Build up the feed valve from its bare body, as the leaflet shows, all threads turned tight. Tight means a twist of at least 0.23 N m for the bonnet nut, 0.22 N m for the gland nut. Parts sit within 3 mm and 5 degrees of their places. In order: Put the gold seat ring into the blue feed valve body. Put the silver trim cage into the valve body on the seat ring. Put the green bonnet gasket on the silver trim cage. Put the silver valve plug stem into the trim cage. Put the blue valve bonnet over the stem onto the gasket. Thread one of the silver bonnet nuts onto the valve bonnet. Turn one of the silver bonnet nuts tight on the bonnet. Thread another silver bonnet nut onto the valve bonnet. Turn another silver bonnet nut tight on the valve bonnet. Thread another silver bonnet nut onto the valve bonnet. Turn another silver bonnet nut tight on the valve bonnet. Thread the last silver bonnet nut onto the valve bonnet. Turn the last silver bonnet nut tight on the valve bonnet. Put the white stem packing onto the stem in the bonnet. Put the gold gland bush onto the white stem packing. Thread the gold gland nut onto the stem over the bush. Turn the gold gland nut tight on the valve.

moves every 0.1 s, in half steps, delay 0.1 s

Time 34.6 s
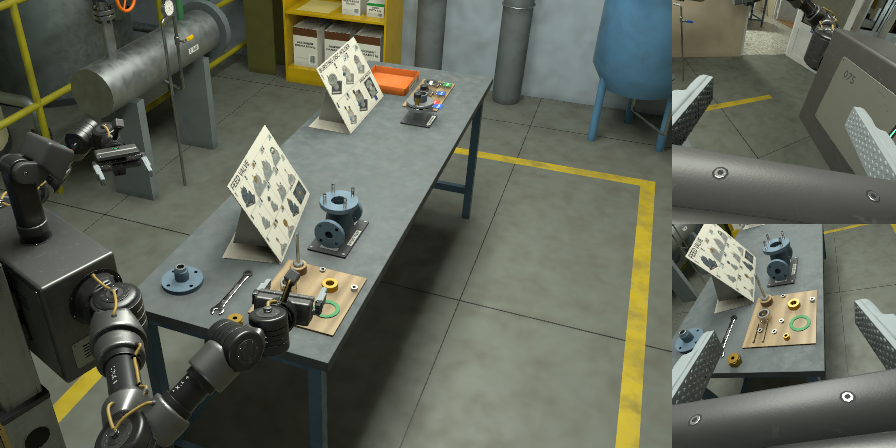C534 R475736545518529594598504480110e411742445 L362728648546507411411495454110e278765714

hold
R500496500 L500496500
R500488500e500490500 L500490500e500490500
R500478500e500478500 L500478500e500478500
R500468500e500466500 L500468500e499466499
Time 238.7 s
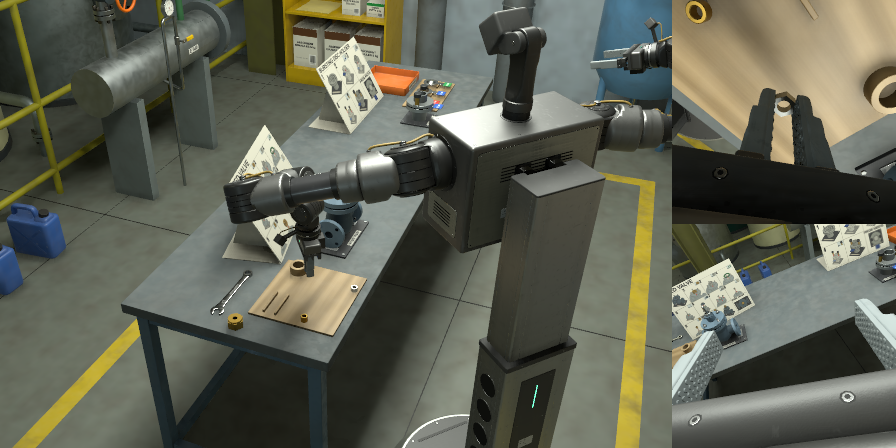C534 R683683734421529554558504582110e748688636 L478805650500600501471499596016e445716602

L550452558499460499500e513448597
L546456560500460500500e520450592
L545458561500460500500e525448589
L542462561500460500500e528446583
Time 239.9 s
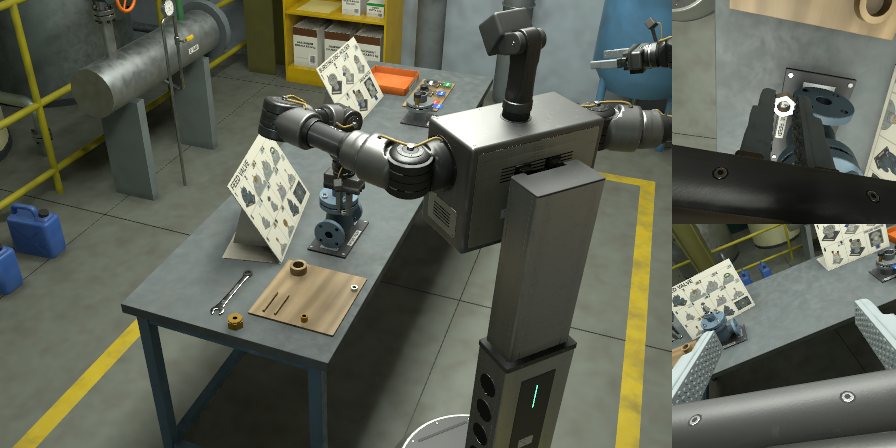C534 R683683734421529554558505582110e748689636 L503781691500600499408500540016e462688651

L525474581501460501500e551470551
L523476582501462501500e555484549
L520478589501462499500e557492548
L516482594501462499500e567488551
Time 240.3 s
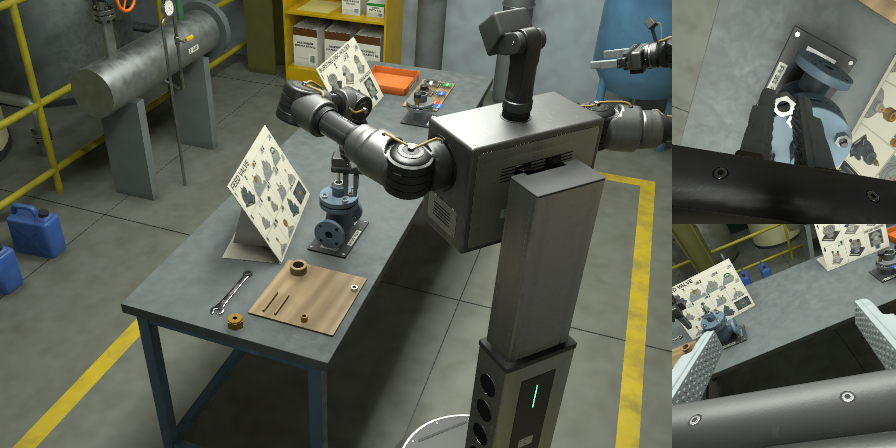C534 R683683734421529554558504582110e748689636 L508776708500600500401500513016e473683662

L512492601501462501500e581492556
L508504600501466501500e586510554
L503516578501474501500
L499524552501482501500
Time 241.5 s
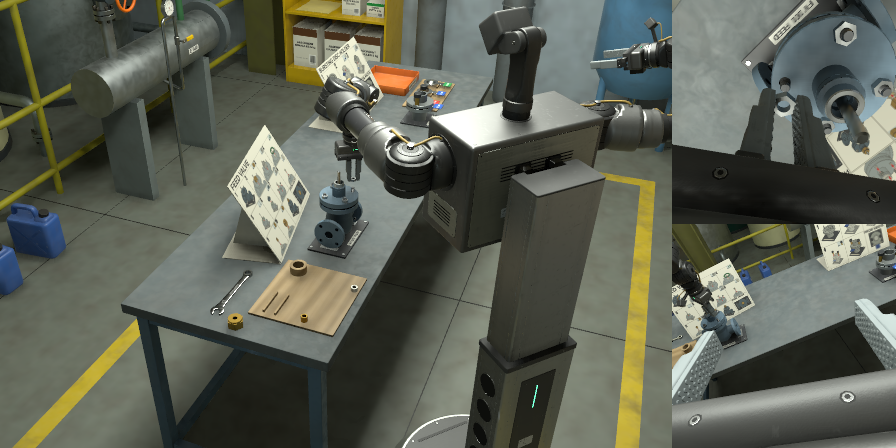C534 R683683734421529554558505582110e748688636 L510779734500600500402500479016e498688678

L499534499
L499524501
L501520499
L501516499
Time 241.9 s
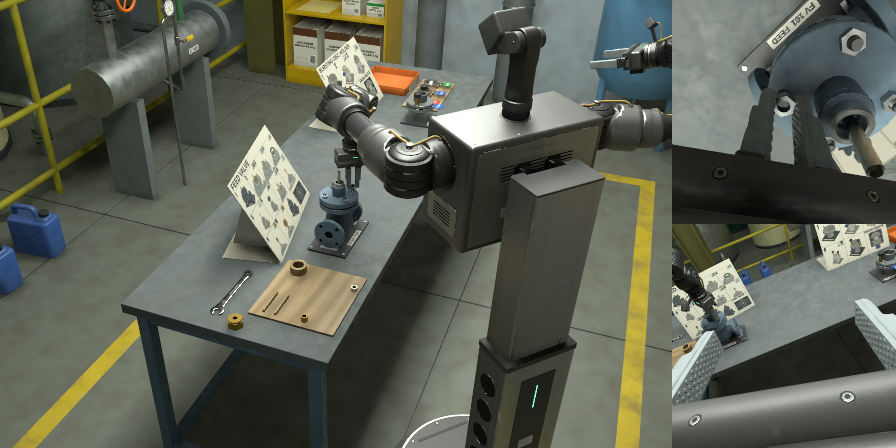C534 R683683734421529554558504582110e748688636 L510786734500600500402500478016e499693678

L500510500
hold
hold
hold
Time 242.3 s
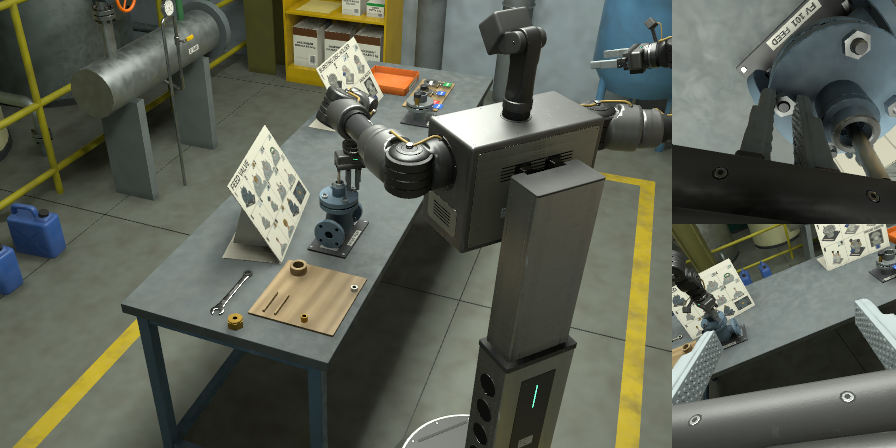C534 R683683734421529554558504582110e748688636 L510788734500600500403500478016e499694678

L500500500500536500500
L500498500500574500500
L500498500500600500500e506472502
L501498499500612500500
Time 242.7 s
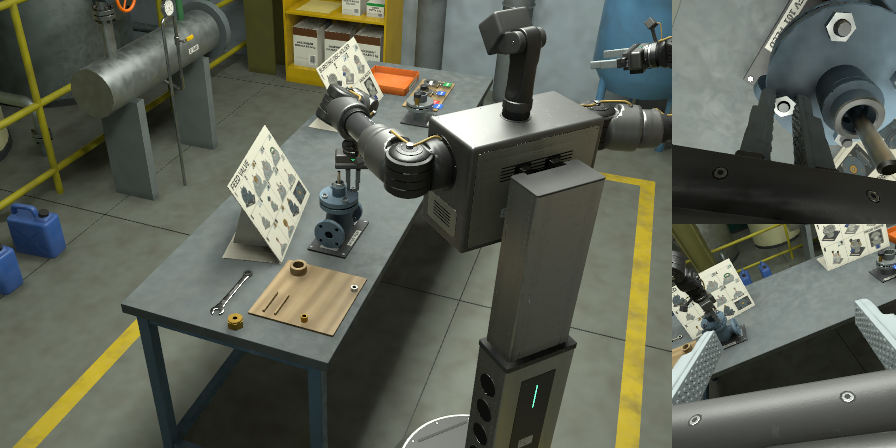C534 R683683734421529554558504582110e748688636 L510788734500600500401500512016e499693678

L501498499500618500500e503488500
L501498499500616500500e499500499
L501498499500616500500e500502500
Re500506500 L501498499500618500500e501504499
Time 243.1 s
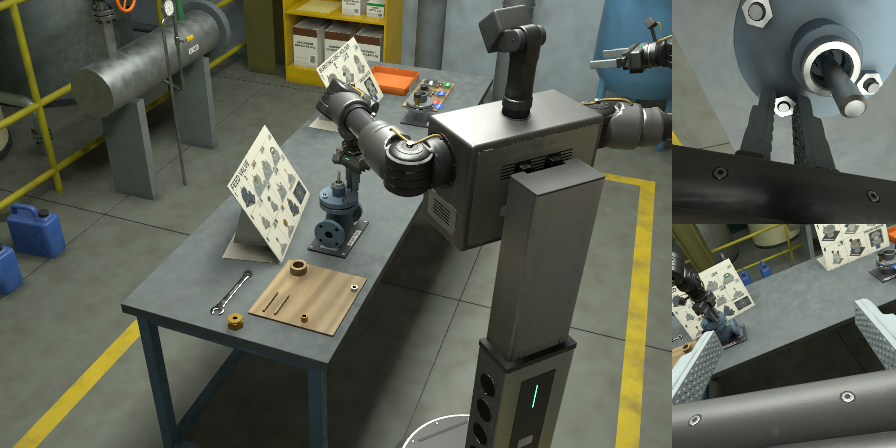C534 R683683734421529554558505582110e748688635 L510788734500600501444500583016e500690678

L501498499500618500500
L501498499500618500500e500496500
L501498499499618501500e501504501
L501498499500618500500e500502500
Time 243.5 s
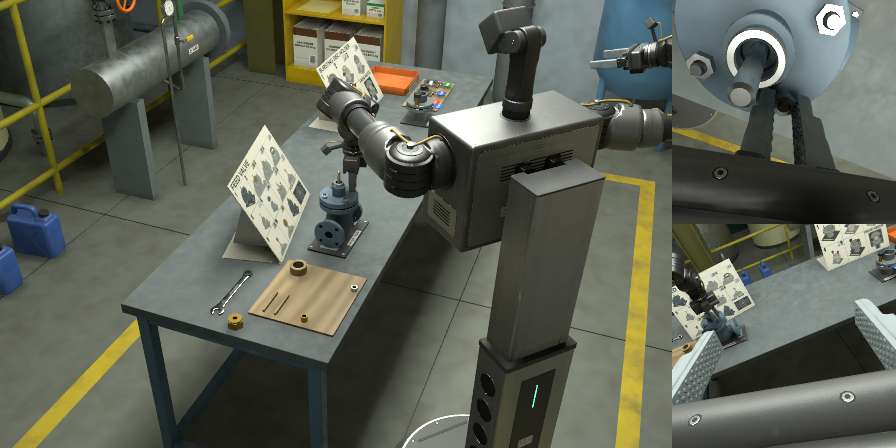C534 R683682734421529554558505582110e748688635 L510788734500600500526500597016e500689678

L503498497500618500500e500500500
L503498497499618501500e501504501
L503498497500616500500e497504500
Re500504500 L503498497500618500500e499502499
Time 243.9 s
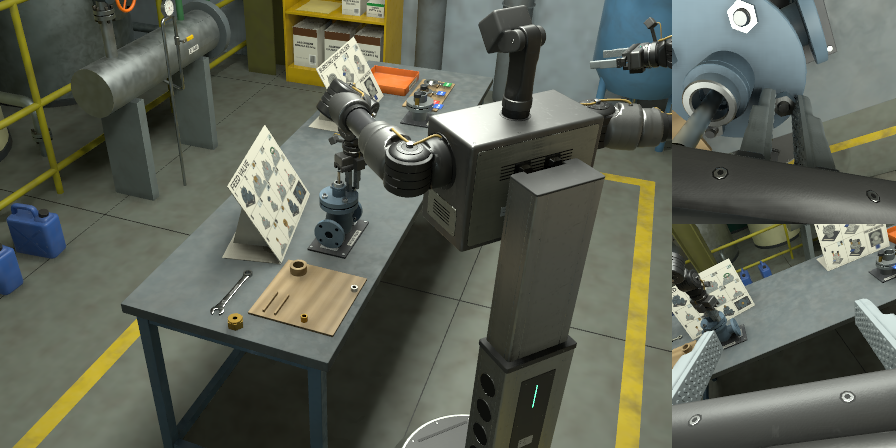C534 R683683734421529554558505582110e748688635 L510788734500600501590500543016e500690679

L503498497500620500500e500496500
L501498496500618500500e501500501
Re500500503 L500498497499618501500e501498501
L500498497500618500500e500498500
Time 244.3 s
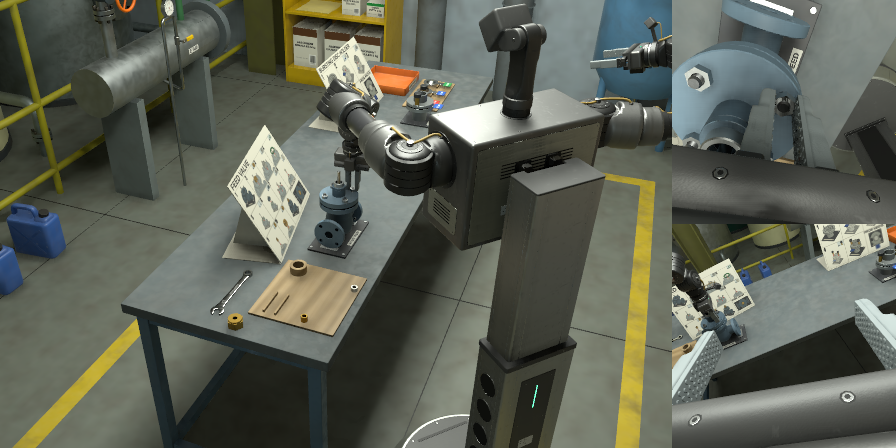C534 R683682734421529554558505582110e748687635 L510788734500600501591500459016e500690679

Re500512503 L500498497500618500500e499500499
L500498497499614501500e499502501
L500498497499606501500
L500498497500588500500
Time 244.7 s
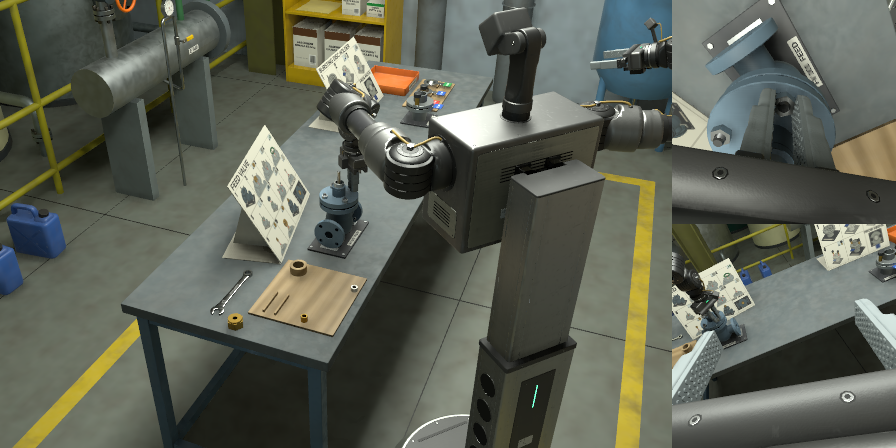C534 R683683734421529554558505582110e748689636 L510788734500600500530500405016e500690679

L500498497500554500500
L500498497499520501500
hold
hold
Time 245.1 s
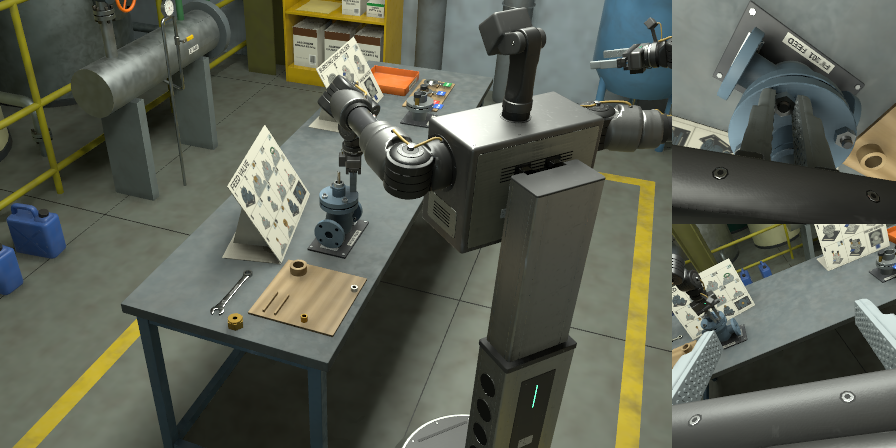C534 R683683734421529554558505582110e748689636 L510788734500600500497500400016e501688679

L500498497500500500510
L500498497500500500508
hold
hold
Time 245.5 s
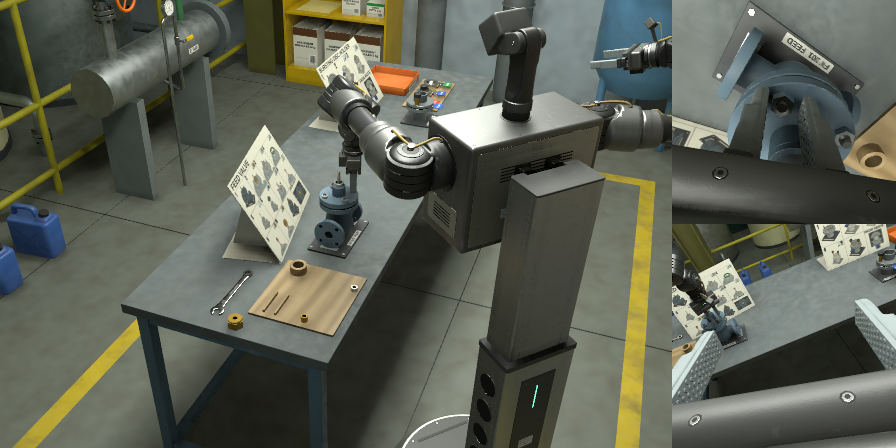C534 R683683734421529554558505582110e748689636 L510788734500600500497500400026e500688679

L499500501500490500500
L499500501500450500500
L500500500500408500500
L500500500500386500500
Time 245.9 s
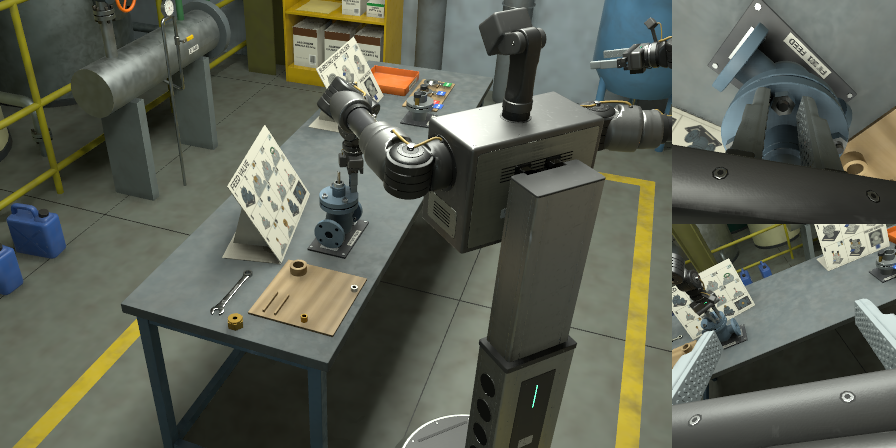C534 R683683734421529554558505582110e748689636 L510788734500600500520500402024e500689679

L499500499500380500500
L499500499500378500500
L500502500500380500500
L500500500500382500500
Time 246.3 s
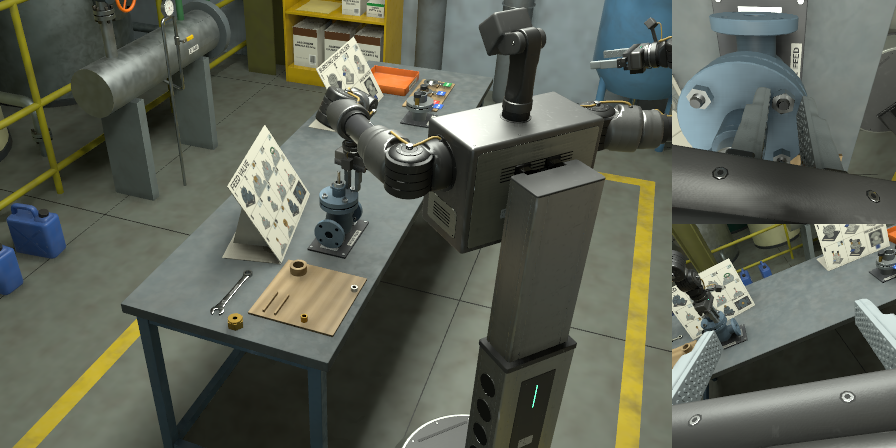C534 R683683734421529554558504582110e748689636 L510788734500600500588500453024e499694678

L500500500500380500500e500512497
L500500500500382500500e501502499
L500500500500380500500e501500499
L500500500500380500500e501498499
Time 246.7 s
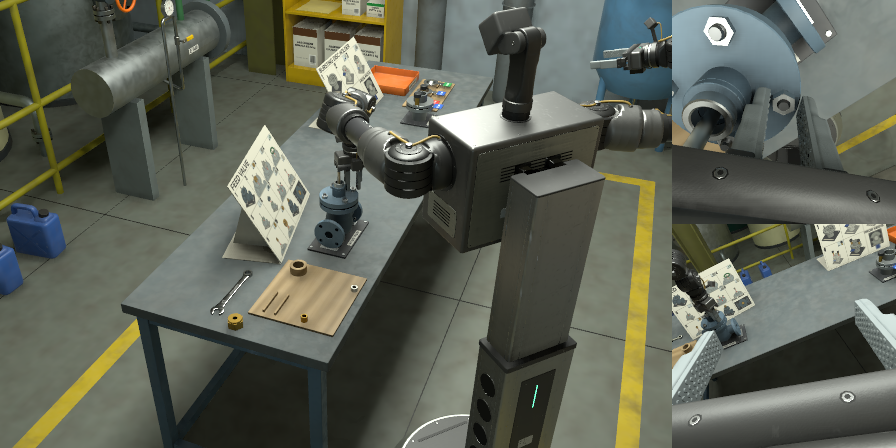C534 R683683734421529554558505582110e748688636 L510788734500600500593500537024e498697678

L500500500500382500500e501494501
L500498500500382500500
L500500497500382500500e497500500
L499500499500380500500e499496499
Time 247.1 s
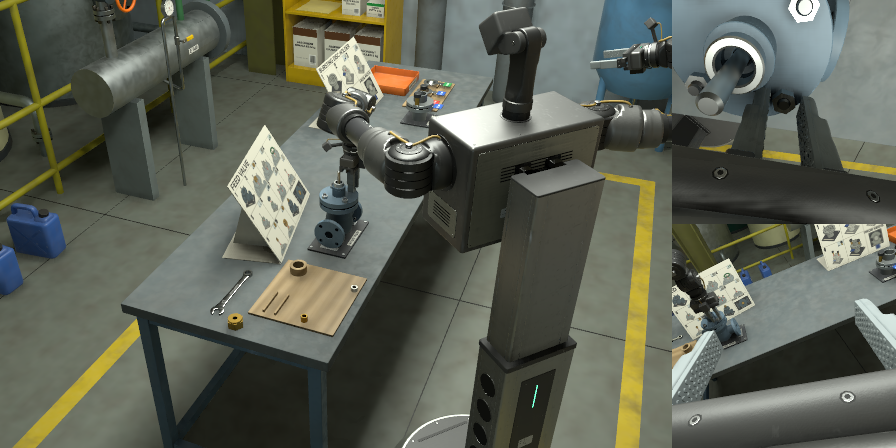C534 R683683734421529554558505582110e748689636 L510788734500600500532500595024e499698678

L500500500500380500500e501496501
L500500500500380500500e501500501
L500500500500380500500e500500500
L499500499500378500500e499500499
